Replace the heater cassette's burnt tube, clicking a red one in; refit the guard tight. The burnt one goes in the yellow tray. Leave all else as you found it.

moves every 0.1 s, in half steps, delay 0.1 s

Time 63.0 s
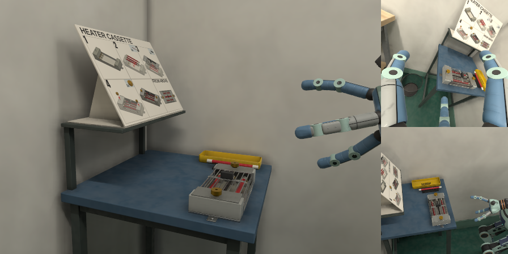C511 R549523365419530550553503585142t500418647i571541647m429541647e639446385

hold
B505501500
B518502500
B533504500
B543505500
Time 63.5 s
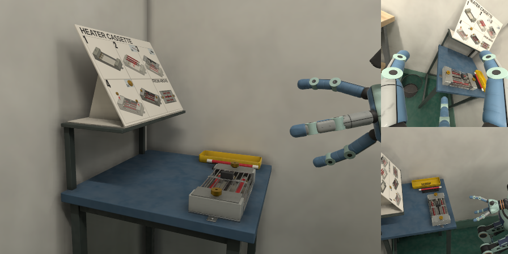C511 R545523366419529550553503585142t500418647i571541647m429541647e636446386

B542505500
B531503500
B513501500
hold
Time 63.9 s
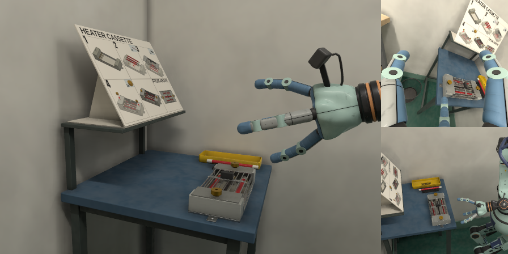C511 R529523373419530550553503584142t500418647i571541647m429541647e621446392

hold
hold
hold
hold
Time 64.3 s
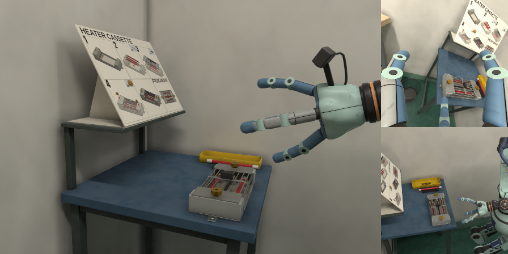C511 R530523372419530550553503585142t500418647i571541647m429541647e621446392

hold
hold
hold
R502502508484506506500t500503501i497498501m503498501
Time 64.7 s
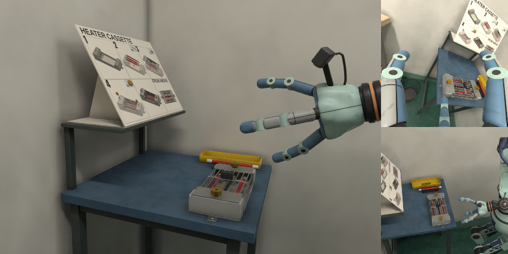C511 R530523372419530550553503585142t500418647i571541647m429541647e621446392

R502506518467512514500t500509503i488493504m512493504
R502510530448518520500t500506502i493496503m508496503
R503512538432526526500t500518504i477487505m523487505
R504512541425532529500t500499498i502501497m498501497
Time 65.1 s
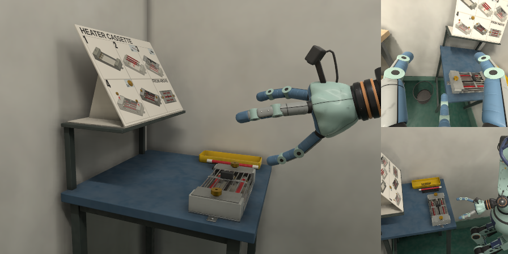C511 R531525377420535549560534573130t500425649i563536650m438536650e624446395

R504514541422534530500t500497497i505503496
R505514542422538530500t500494496i509506495m491505495
R506514545423540528500t500502499i499500499m501500499
R504514544426542527500t500520502i476486502m524487502
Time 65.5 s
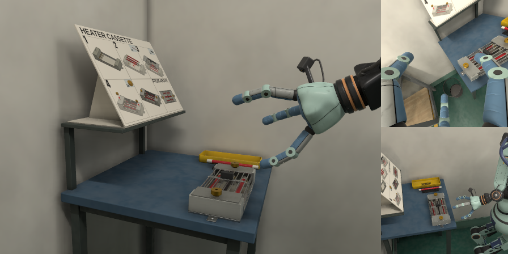C511 R532528386425546547560577521130t500426647i563537647m437536647e633446399

R504514544427546526500t500507500i497498500m503498500
R504514544426550527500i500500498m500500498
R504514544427550526500t500502499i499499499m501499499
R503514543430552525500t500498499i501500498m499501498
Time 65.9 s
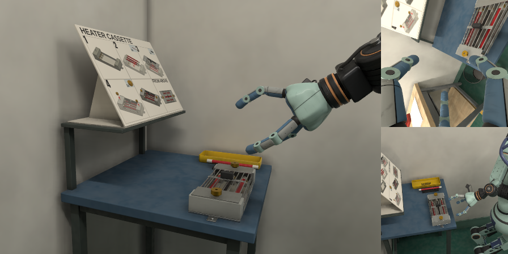C511 R533532396430557543540581458112t500435647i555532648m445532648e641446398

R504514544431556524500t500502499i498499499m502499499
R504516544432558522500t500506500i494497500m506496500
R504516544434560523500t500517500i482490499m518489499
R503514543437560522500t500503500i499499500m501499500
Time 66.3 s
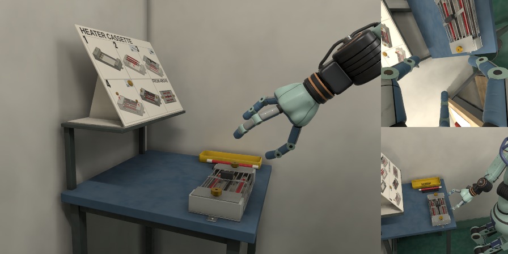C511 R534535405437567539499550413101t500440647i550529647m450529647e646446392

R504514544439562519500t500511499i485491498m515491498
R504514544440564517500t500497500i505503500m494503500
R504516544440568517500t500499500i501501500m499501500
R504516544443570517500t500498500i504502500m496503500
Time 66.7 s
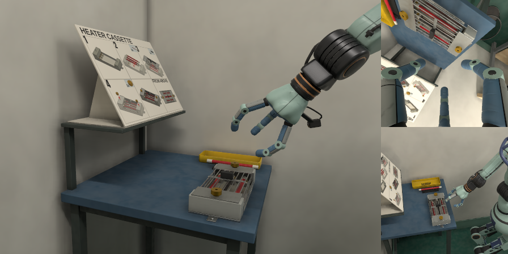C511 R534538414444575535451504413082t500448647i541524647m459523647e644445386

R503516543446570516500t500499500
R503514543447572515500t500510499i487492498m513492498
R504514544448574513500t500505500i497498500m503498500
R504516544449576511500t500505500
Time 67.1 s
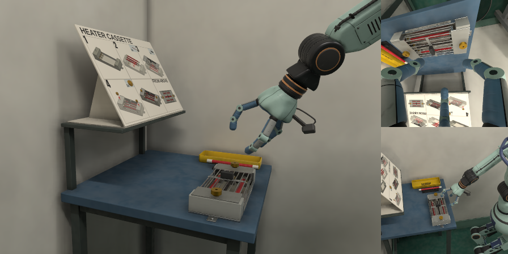C511 R535542424452583530416467457076t500451647i539522646m461522646e637445383

R503516543452576511500t500506500i494497500m506497500
R503514543454580510500t500513498i484491497m516491497
R504514544458580508500t500504499i494497499m506497499
R504516544459580506500t500500501i503502501m497502501
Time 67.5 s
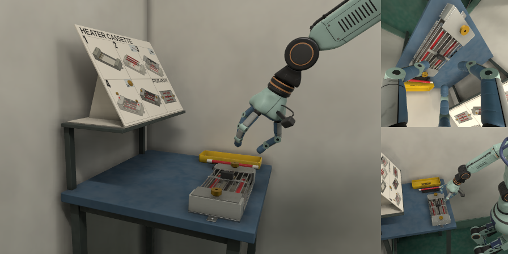C511 R536545433461589524413456524056t500461646i530517645m470517645e628445383

R503516546459582506500t500499501i506503502m494503502
R503516546463584504500
R504516544464584503500t500504500i498499500m502499500
R503516543467584502500t500508498i488494497m511494497
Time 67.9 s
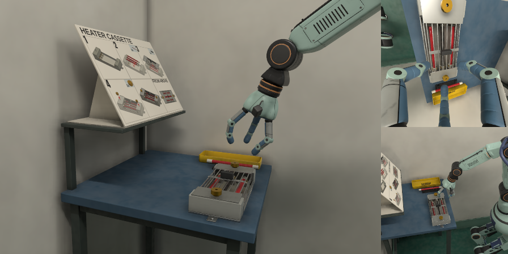C511 R537549443471594518449469580063t500460647i534519647m466520647e619446388

R501514544471586500500t500504500i496498500m504498500
R501514544472586498500t500511497i487492496m513492496
R503516546475588498500t500501501i501501501m499500501
R504516544478588497500t500506499i492495498m508495498
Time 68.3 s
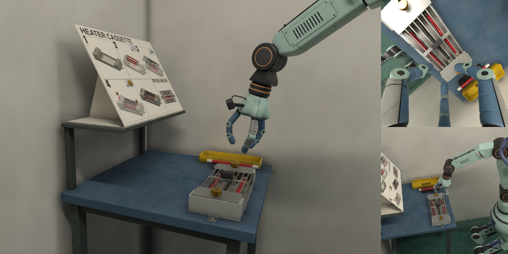C511 R538552452481598511509490599043t500469645i525514645m475514645e609449395

R504516544480590494500t500499502i504502502m497502502
R501516544481590492500t500504499i495497499m505497499
R501516544484590492500t500500501i503502502m497502502
R504514541487586491500t500503499i496498499m504498499
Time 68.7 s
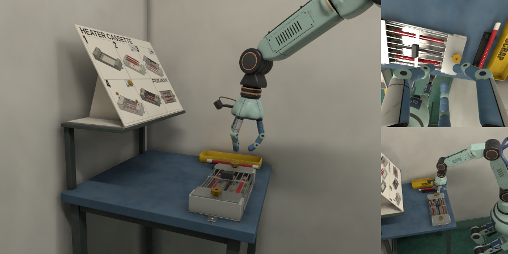C511 R539556462492600505569502572039t500471646i523513645m477513645e601453404

R503514538490578491500t500498501i502501501m498501501
R502510530493560493500t500499501i502501501m498501501
R501506520496540495500t500499501
R501502510499520497500
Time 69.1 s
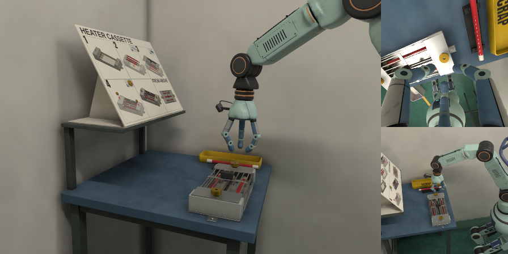C511 R540558469499600500596501528041t500470646i524514646m476514646e595458412

R501502503501506498500
hold
hold
hold
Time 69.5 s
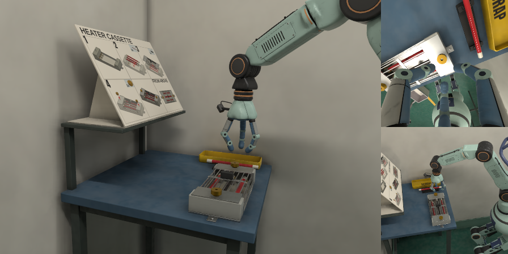C511 R540559470500600500597500522042t500471647i525515647m475514647e594459413

R492514502
R485528504
R485536504
R488538504
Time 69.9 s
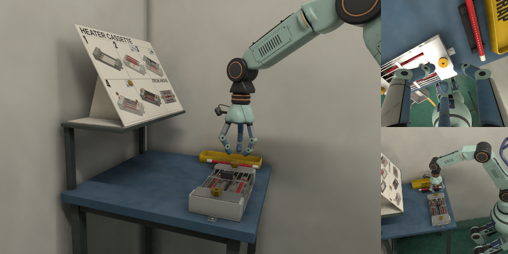C511 R538563470500600500597500523042t500471647i525515647m475514647e593461414

R493536503
R499532502
R500528500
R500524500
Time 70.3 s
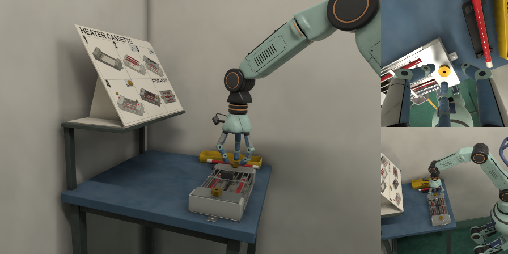C511 R537570471500600500597500523042t500471647i525515647m475514647e590464417

R500514500
hold
hold
Rt500506500i495497500m505497500
Rt500512500i490494500m510494500
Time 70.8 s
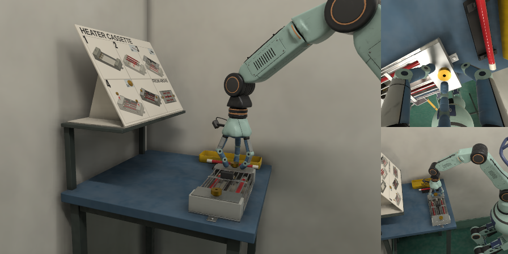C511 R537573471500600500597500523042t500471647i525515647m475514647e589465418

Rt500509500i492495500m508496500
Rt500505498i493496497m507496497
Rt500509495i487493493m512493493
Rt500511495i486492492m513492493
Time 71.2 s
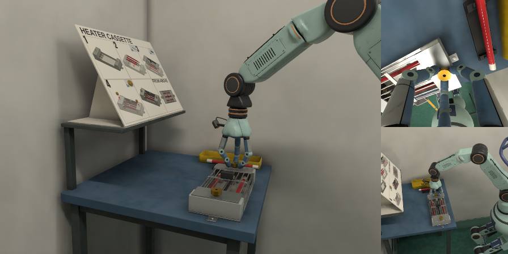C511 R537573471500600500597500523024t500480646i518510646m483510646e589465417

R500498500500494500500
R500498500500454500500i488493494
R500498500500412500500
R501498498500392500500m512494494
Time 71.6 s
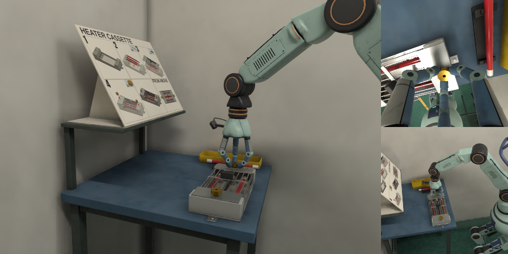C511 R537573471500600500589500545022t500481646i516510646m484509645e589465418

R501498498500390500500t500511495i486491493m514493493
R501498498500388500500t500513494i484490491m516492491
R501500498498386499500t500514493i482489490m518490490
R501500498498386499500
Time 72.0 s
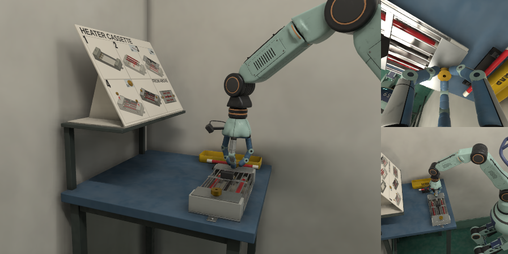C511 R536573471500600500527500596021t500481646i516509646m484509645e589464417

R500498500500388500500
R500498500499388502500t500513494
R500498500500390500500
R502500501500388500500
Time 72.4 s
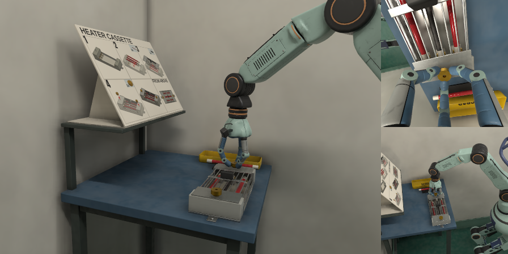C511 R536573471500600500447500585021t500482645i516509646m484509645e589465418

R500500500500386500500
R500498500500388500500
R500498500500388500500
R500500500500388500500
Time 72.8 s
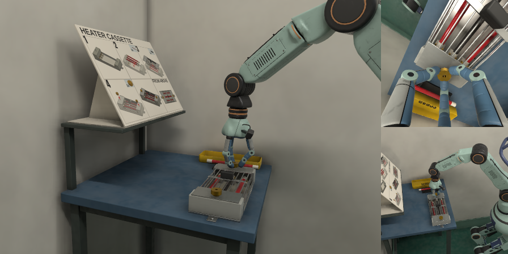C511 R536573471500600500402500518021t500481646i516509646m484509645e589465417

R500500500500388500500
R500500500500388500500
R500500500500388500500
R500500500500388500500
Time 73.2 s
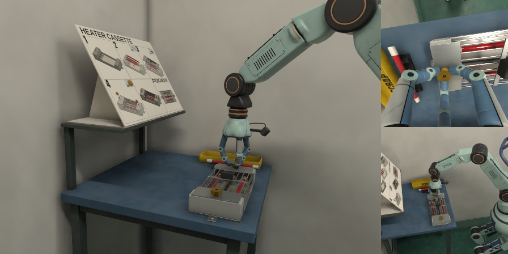C511 R537573471500600500421500438021t500481646i516509646m484509645e589465418

R500500500500388500500
R500500500500386500500
R500500500500390500500
R500500500500388500500
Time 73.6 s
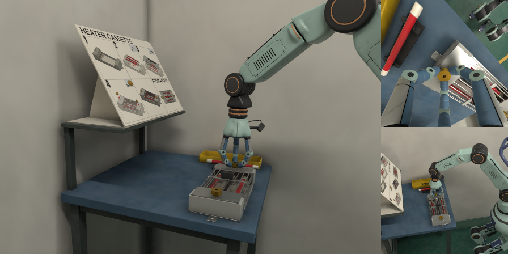C511 R537573471500600500493500400021t500481646i516509646m484509645e589465418

R500500500500394500500
R498500499500434500500
R498500499500476500500
hold
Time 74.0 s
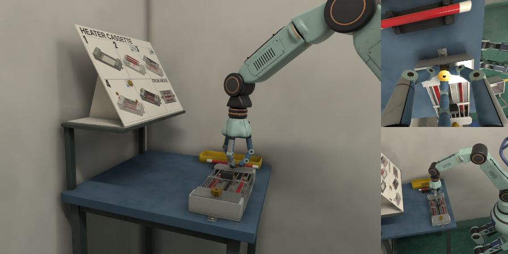C511 R537573471500600500551500414021t500481646i516509646m484509645e589465418

hold
R500500500500504500500t500510495i487492493m514493493
R500500500500516500500t500504499i495497498m505497498
R500500500500554500500t500499500i501501500m499500500
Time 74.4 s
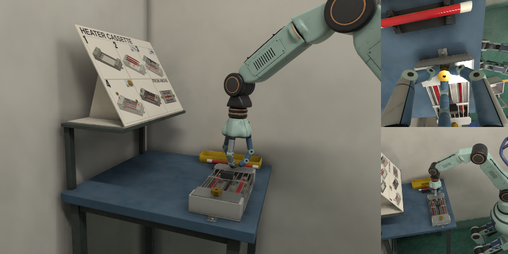C511 R537573471500600500550500413021t500481646i516509646m484509645e589465418

R500500500500596500500t500497500i502502500m497501500
R500500500500616500500t500495500i503503500m496502500
R500500500500618500500
R500500500500618500500t500498500m498501500
